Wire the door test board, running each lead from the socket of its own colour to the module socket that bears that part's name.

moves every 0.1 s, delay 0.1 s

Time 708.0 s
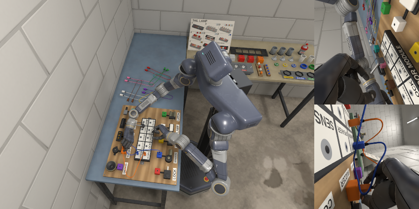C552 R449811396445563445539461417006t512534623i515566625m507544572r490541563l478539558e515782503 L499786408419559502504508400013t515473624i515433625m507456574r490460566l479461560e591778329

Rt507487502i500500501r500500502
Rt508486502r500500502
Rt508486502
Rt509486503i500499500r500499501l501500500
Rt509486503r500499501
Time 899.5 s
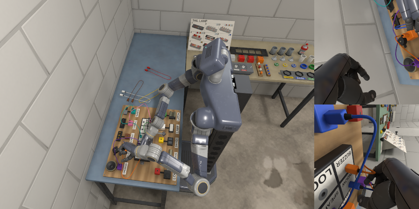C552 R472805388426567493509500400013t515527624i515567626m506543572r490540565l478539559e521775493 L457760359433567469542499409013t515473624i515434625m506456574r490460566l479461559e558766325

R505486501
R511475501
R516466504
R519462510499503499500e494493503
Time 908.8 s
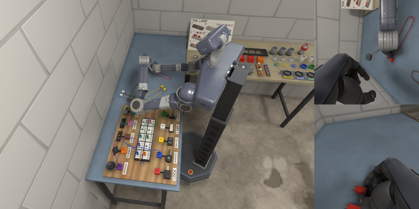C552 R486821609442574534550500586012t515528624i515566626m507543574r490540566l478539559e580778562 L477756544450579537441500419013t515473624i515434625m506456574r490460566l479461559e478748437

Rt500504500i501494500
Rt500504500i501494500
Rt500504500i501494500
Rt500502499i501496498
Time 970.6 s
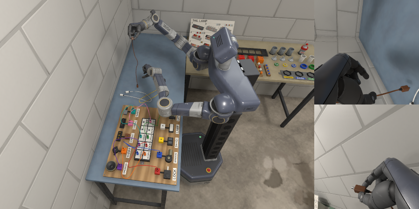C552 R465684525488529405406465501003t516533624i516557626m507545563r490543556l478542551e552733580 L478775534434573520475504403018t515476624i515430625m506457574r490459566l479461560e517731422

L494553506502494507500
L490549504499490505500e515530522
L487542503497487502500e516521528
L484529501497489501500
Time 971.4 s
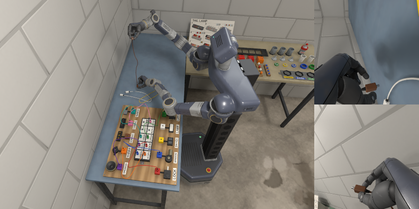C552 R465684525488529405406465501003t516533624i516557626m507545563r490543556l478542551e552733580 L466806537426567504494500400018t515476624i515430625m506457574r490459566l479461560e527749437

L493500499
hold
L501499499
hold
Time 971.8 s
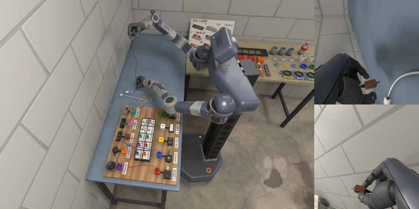C552 R465684525488529405406465501003t516533624i516557626m507545563r490543556l478542551e552733580 L462806537426567505494501400018t515476624i515430625m506457574r490459566l479461560e528748440

hold
hold
hold
L504497498499497500500
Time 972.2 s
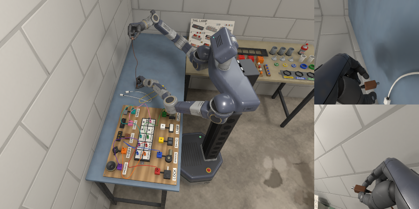C552 R465684525488529405406465501003t516533624i516557626m507545563r490543556l478542551e552733580 L462807537426567505494501400018t515476624i515430625m506457574r490459566l479461560e528748440

L506494497499495500500
L505494498
hold
hold
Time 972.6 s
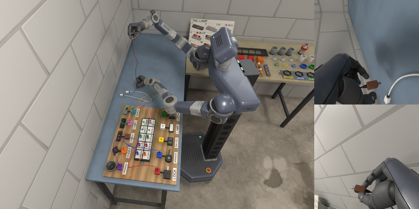C552 R465684525488529405406465501003t516533624i516557626m507545563r490543556l478542551e552733580 L463805536426567501499500400018t515476624i515430625m506457574r490459566l479461560e528748440

hold
Lt500495500i500504500
hold
Li500504500
Lt500496500i500505500
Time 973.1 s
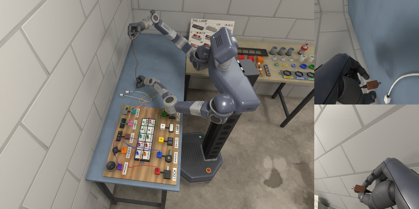C552 R465684525488529405406465501003t516533624i516557626m507545563r490543556l478542551e552733580 L463805536426567501499500400013t515473624i515432625m506457574r490459566l479461560e528748440

hold
Lt499497500i500505500
Lt500497500i501505500
Lt500497500i501505500
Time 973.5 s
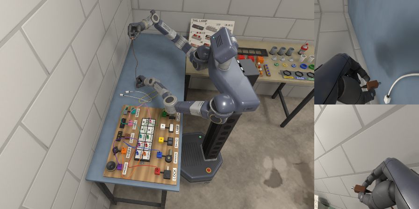C552 R465684525488529405406465501003t516533624i516557626m507545563r490543556l478542551e552733580 L463805536426567501499500400008t515470624i515437625m506457574r490459566l479461560e528748440

Lt500497500i500505500
Lt500499500i500503500
Lt500496499i500505498r500500499l500500499
Lt501491497i502509496m500500497r500500497l501500498
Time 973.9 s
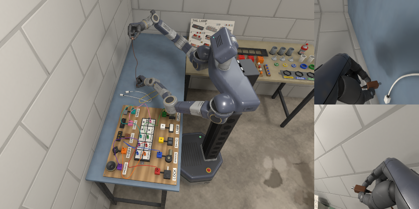C552 R465684525488529405406465501003t516533624i516557626m507545563r490543556l478542551e552733580 L463805536426567501499500400004t515468624i516441626m506457574r490459566l479461560e528748440

Lt501486496i502512495l501500497
Lm500500497r500500497
Lt501487496m500500497r500500497l501500497
Lm500500497r500500497
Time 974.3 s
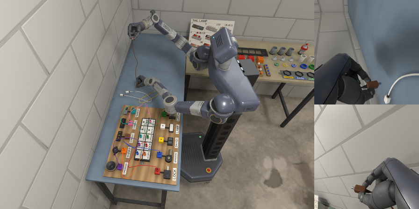C552 R465684525488529405406465501003t516533624i516557626m507545563r490543556l478542551e552733580 L463805536426567501499500400002t515466624i516443625m506457571r490459563l479461557e528748440

Lm500500497r500500497l501500498
Lm500500497r500500497l500500498
hold
R502502496502500502500 L501496494500500499500m500500497r500499497l500499498
R504508491505499504500 L500491487500500498500
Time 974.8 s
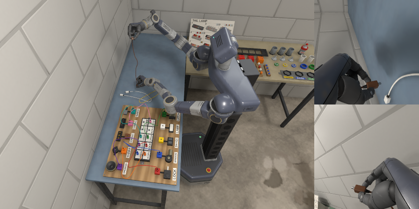C552 R465684525488529405406465501003t516533624i516557626m507545563r490543556l478542551e552733580 L463805536426567501499500400002t515466624i516442625m507456567r491460559l479461554e528748440

R507516483510497508500 L498483476500501497500m500500497
R510525474516496513500 L496475463499502495500m500499498r499499499l500499499e481488459
R512532469520495517500 L494469453498502493500e481482452
R514536467522494518500 L495468448498502493500e485483449
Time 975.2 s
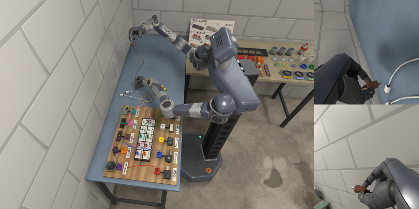C552 R467690520487539409410457494003t516533624i516557626m507545563r490543556l478542551e552737579 L463800529428569501498499400002t515466624i516442625m507456564r491459557l479460552e522745427

R515538465523494518500e502515497 L496471446499501494500i502512496m500499499r500499499l500499499e490486449
R515538465523494519500e502514497 L497476444500500496500e496490448
R516539464522494519500e502515496 L498481442e502495446
R517541462522494519500e502514496 L499485440501499499500e507498446
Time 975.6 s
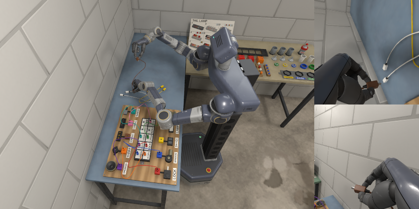C552 R473709504478565427429439466003t516533624i516557626m507545563r490543556l478542551e553744578 L460786503435576502495498400003t515466624i516442625m507455563r490458556l478459551e517739404

R517542460522494519500e501512496 L500487439502498499500e512498446
R518543459522495519500e500510496 L500488439502497500500e516498448
R520543459522495519500e498506497 L501488439501497501500
R521542461523494518500 L505487441500497501500
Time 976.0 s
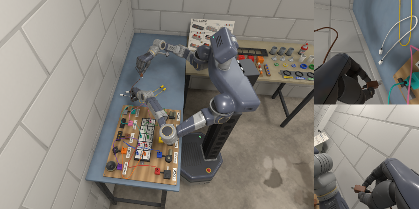C552 R479729488462578450452437439003t516533624i516557626m507545563r490543556l478542551e554750576 L459781477435576502498501400003t515466624i516442625m507455563r490458556l478458551e522739379

R522539462523494518500 L510484443500495501500
R524535463523494518500 L516481445500493503500
R526532465523495519500 L521480447499492504500e534494459
R527530466523495519500 L523479448499491504500e536493463
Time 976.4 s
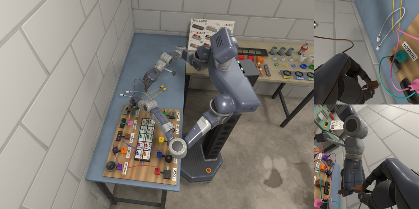C552 R488747472444578473474453416003t516533624i516557626m507545563r490543556l478542551e549750574 L463774451433574498505501400003t515466624i516442625m507455563r490458556l478458551e535738359

R526528468522495518500 L524480449499490505500e539495467
R524527469521495517500 L522480452499491505500
R521522474518496515500 L518483460499493503500
R515515483513497511500 L513489472499495502500
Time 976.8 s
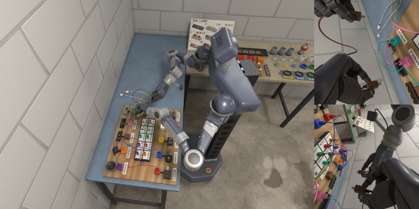C552 R498759459427568491490476403003t516533624i516557626m507545563r490543556l478542551e534753561 L472766431429569489517501401003t515466624i516442625m507455563r490458556l478458551e552736343

R508508491507498506500 L508493485499497501500
R503503498 L504496495499498501500
hold
hold
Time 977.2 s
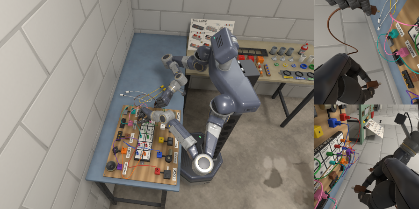C552 R503764453419558498496491400003t516534624i516557626m507545563r490543556l478542551e527755553 L476761420428567483523501403003t515466624i516442625m507455563r490458556l478458551e560735339

hold
hold
L501500501
R501500501 L501500502
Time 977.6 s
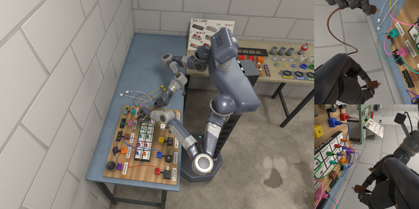C552 R503764453419558498496491400003t516534624i516557626m507545563r490543556l478542551e527754553 L476761420428567483524500403003t515466624i516442625m507455563r490458556l478458551e560735339

R501500502
hold
L501499501
hold
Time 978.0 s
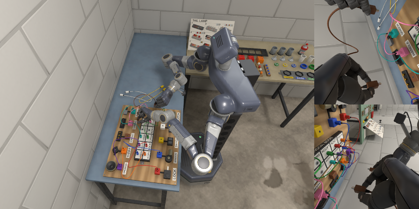C552 R502764453419558498496491400003t516534624i516557626m507545563r490543556l478542551e527755553 L476762421428567483524500403003t515466624i516442625m507455563r490458556l478458551e560736340

B501501499
B505508491
B513520477
B522532463
B528539454
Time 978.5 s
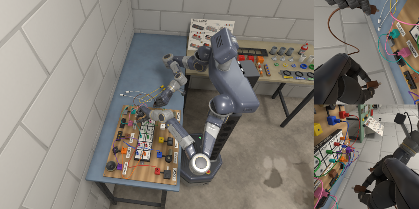C552 R501764454419558500493490401003t516534624i516557626m507545563r490543556l478542551e528754552 L474761422427566485521500402003t515466624i516442625m507455563r490458556l478458551e553736337

B529541451
Rt502514496i503485495 B527538455
B521529465
B512516480
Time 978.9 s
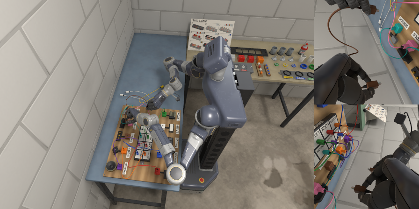C552 R488765448420558512479492403003t516533624i516557626m507545563r490543556l478542551e531754543 L456762421426567496506501400003t515466624i516442625m507455563r490458556l478458551e525736328

hold
hold
hold
hold
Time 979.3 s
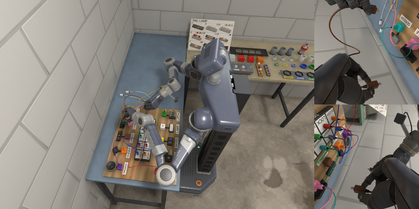C552 R486764449420558515475491403003t516533624i517557626m507545563r490543556l478542551e531755542 L454761423426567498503500400003t515466624i516442625m507455563r490458556l478458551e517736326

hold
hold
hold
hold
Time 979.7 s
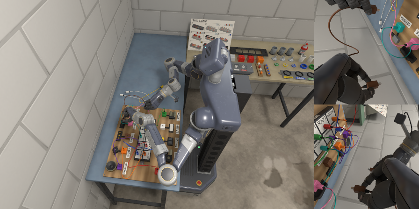C552 R486765449420558515475491403003t516533624i517557626m507545563r490543556l478542551e531755542 L453762423426567498503500400003t515466624i516442625m507455563r490458556l478458551e518736326

hold
hold
hold
hold
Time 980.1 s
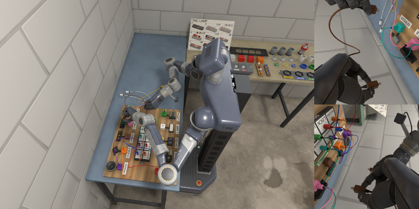C552 R486764449420558515476491403003t516533624i517557626m507545563r490543556l478542551e531754542 L454761423426567498503500400003t515466624i516442625m507455563r490458556l478458551e518736326

hold
hold
hold
hold
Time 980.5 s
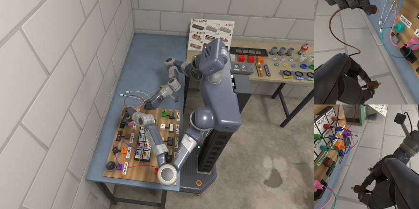C552 R486764449420558515475491403003t516533624i517557626m507545563r490543556l478542551e531755542 L453762423426567498503500400003t515466624i516442625m507455563r490458556l478458551e518736326

L501508499
L501519498501501500500
L500533496501502499500
L499543495501502499500
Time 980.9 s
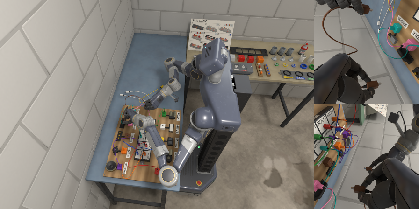C552 R486764449420558515475491403003t516533624i517557626m507545563r490543556l478542551e531755542 L453768422426567500502501400003t515466624i516442625m507455563r490458556l478458551e519739326

L500547496
L500546497501501499500
L501540501
L501535502501499500500
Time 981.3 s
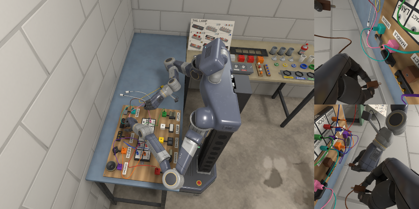C552 R486764449420558515475491403003t516533624i517557626m507545563r490543556l478542551e531754542 L453788421427568502500502400003t515466624i516442625m507455563r490458556l478458551e525750326

L501531503
L501527504501499500500
Rt503514495i501485494 L501520503
L501513502500499500500
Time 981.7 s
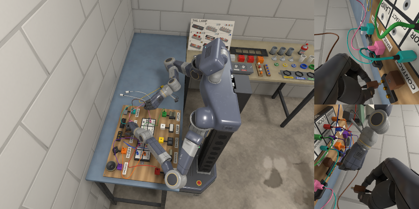C552 R486764449420558515475491403003t516533624i517557626m507545563r490543556l478542551e531754542 L453802422427568502501504400003t515466624i516442625m507455563r490458556l478458551e529760329

L501506501
hold
hold
hold
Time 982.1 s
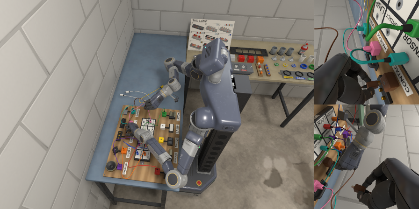C552 R486764449420558515475491403003t518533624i516556626m507545563r490543556l478542551e531754542 L453804422427568501502504400003t515466624i516442625m507455563r490458556l478458551e531763331

Rt500514496
hold
hold
L502501500
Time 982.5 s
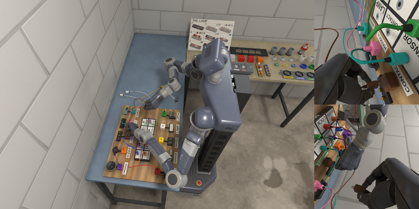C552 R486764449420558515475491403003t518533624i516556626m507545563r490543556l478542551e531755542 L453804422427568501502504400003t515466624i516442625m507455563r490458556l478458551e530763331

L502502500
L502503500
L501503500
L501503500
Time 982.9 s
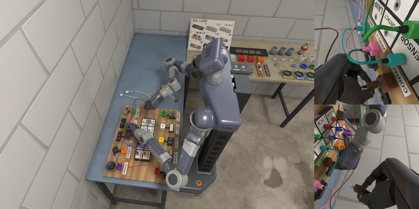C552 R486764449420558515475491403003t518533624i516556626m507545563r490543556l478542551e531755542 L453805422427568501502504400003t515466624i516442625m507455563r490458556l478458551e531764331

L501504500
Rt499514496 L501504500
L502504500
hold
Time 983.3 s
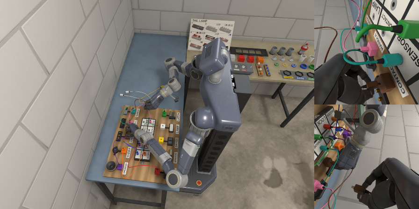C552 R486764449420558515475491403003t517533624i516556626m507545563r490543556l478542551e531754542 L453807422427568501502504400002t514466624i516442625m507455563r490458556l478458551e531764331

hold
L500502500
hold
hold
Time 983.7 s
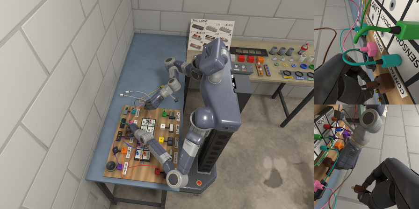C552 R486764449420558515475491403003t517533625i516556626m507545563r490543556l478542551e531754542 L453807422427568501502504400002t513466624i516442625m507455563r490458556l478458551e532765331

hold
hold
hold
L500504497t503485495i503516494
L500506496t504476491i504524489m500501501
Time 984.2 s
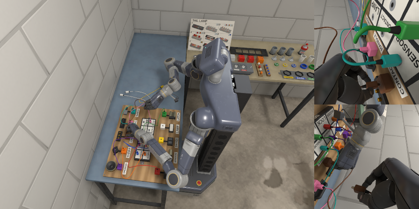C552 R486764449420558515475491403003t517533625i516556626m507545563r490543556l478542551e531755542 L453807422427568501502504400002t513466624i516442625m507455563r490458556l478458551e532765331

L500508495t505474489i505527487
L499510494t505474489
L498510494i503528486m500500499
L499509494
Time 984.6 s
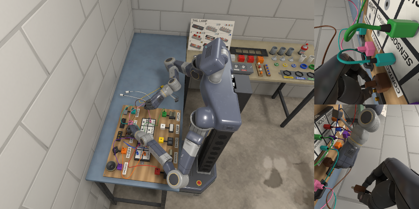C552 R486764449420558515475491403003t517533625i516556626m507545563r490543556l478542551e531754542 L453809422426568502502505400000t512464623i517442625m507456564r490458556l478458551e532764331

L499507494t506475489
L498507494
hold
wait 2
L499503497
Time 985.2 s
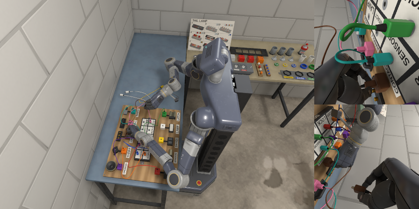C552 R486764449420558515475491403003t517533625i516556626m507545563r490543556l478542551e531754542 L453810421426567503501505400000t511463623i517441625m507455562r490458556l478458551e532764330

Rt499515496 L500500499
L500498500
L501497501
hold
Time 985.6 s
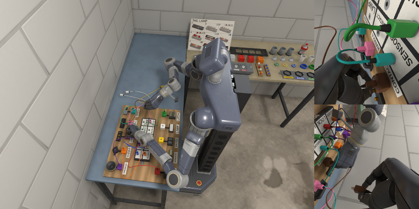C552 R486765449420558515475491403003t515533625i516556626m507545563r490543556l478542551e531755542 L453809422427568501502504400000t513464623i517441625m507455562r490458556l478458551e532764331

hold
hold
hold
Lt504483494i502520492m500500503r500501502l500501501
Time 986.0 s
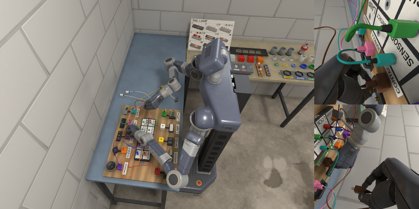C552 R486764449420558515475491403003t515533625i516556626m507545563r490543556l478542551e531754542 L453809422427568501502504400000t513464623i517442625m507455562r490458556l478458551e532765331

Rt502515495 Lt503498499i500503498m499501508r500502507l501501503
Lt502508501i498493500m499500508r500502508l501502507
Lt502509501i498492500m500499507r500501507l500501505
Lt501509501i497492500m500500502r500500504l500501503
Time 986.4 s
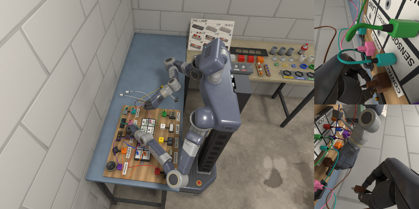C552 R486764449420558515475491403003t515533625i516556626m507545563r490543556l478542551e531754542 L453809422427568501502504400005t515468624i517438625m506456570r490460563l479460556e532765331

Lt500504500i498496500m500500502l500500502
Li499499500m500500502
Lt500499500i500501500m500500502l500500502
hold
Lm500501501
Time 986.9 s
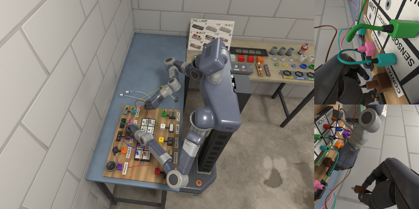C552 R486764449420558515475491403003t515533625i516556626m507545563r490543556l478542551e531754542 L453809422427568501502504400014t515473624i515433625m506456573r490460566l478461559e532765331

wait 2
L507497500
L513493500
L521485500
L526477500500499499500
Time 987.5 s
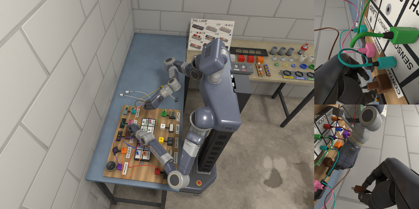C552 R486764449420558515475491403003t515533625i516556626m507545563r490543556l478542551e531754542 L455808422427568501502504400013t515473624i515434625m506457574r490460566l478461559e534765331

L524472500500495496500
L518471500500490493500
R499502502500496499500 L508478501501484489500
R497505505500491497500 L500487501501480486500
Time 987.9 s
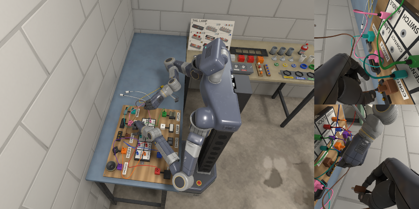C552 R486764449420558515475491403003t515533625i516556626m507545563r490543556l478542551e531754542 L465796421431572496510504401013t515473624i515434625m506457574r490460566l478461559e539768331

R495509508500485495500 L496491501501477484500
R494513509499480494500 L495493500501476484500e467504526
R494517507494480495500 L495494500501476484500e465497524
R494522505489483498500t503515495i502486495 L494493499501476483500e465493524
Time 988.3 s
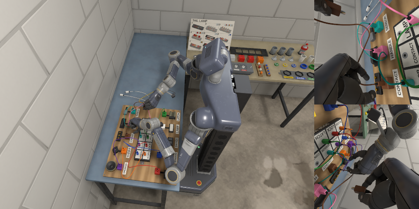C552 R484769451423563498496492400003t515533625i516556626m507545563r490543556l478542551e540743553 L465792421454586478543500410013t515473624i515434625m506457574r490460566l478461559e528774342

R494529501484488503500 L494493499501476483500e467490523
R495534496480494507500 L494494498501475484500e470488522
R499532490484498506500t501511497i501490497r500500499 L494494498501475484500
R500524484492501503500t500507498i501493498 L494494498502476484500
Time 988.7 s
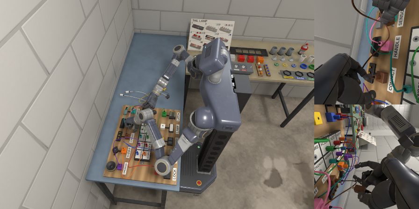C552 R481781451423557470515471406003t517533624i516557626m507545563r490543556l478542551e550742558 L463790420488594469571486431013t515473624i515434625m506457574r490460566l478461559e514770352

R498512476503504498500m500499501r500499501l501500501 L494495497502476484500
R497502471513507495500m500499502 L494495495501476484500
R498500473518508493500t500508498i501491497 L495494494500476485500
R499503478518508493500t501509497i502489496m499500500 L497494493499475487500e485483507
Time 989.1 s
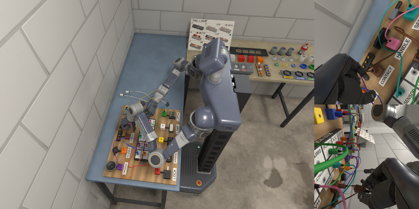C552 R479788441422558476509473404003t517533624i516558626m507544564r490542557l478541551e551764547 L461788419523594474586467461013t515473624i515434625m506457574r490460566l478461559e506765361

R501513486513507496500t500511497i502488496r500501499 L499493491497474490500e485475497
R502522492508507499500t500513496i502487495m500501498 L501492489495473493500e486471492
R503527496505505500500t501512496i502489496l500500499 L503492488495472494500e488470490
R503527497503504501500t500507498i501493498 L504491487494472494500e490470490
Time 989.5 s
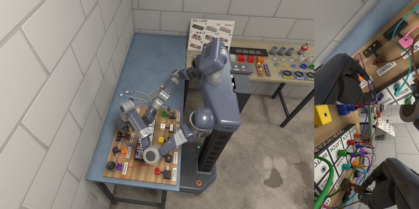C552 R479794435425566497497492400003t516533624i516557626m506545564r490543557l478541552e546777532 L461785416547587485588452498013t515473624i515434625m506457574r490460566l478461559e499756361

R502521499502503501500m500499501r500499500l500500501 L503491486494472494500e491472493
R502514499501502501500m500499502r500499501 L502492487494472494500e492469493
Rt499507498i501491497 L503492487494472494500e493465492
R501501500 L504492487494472494500e495464492
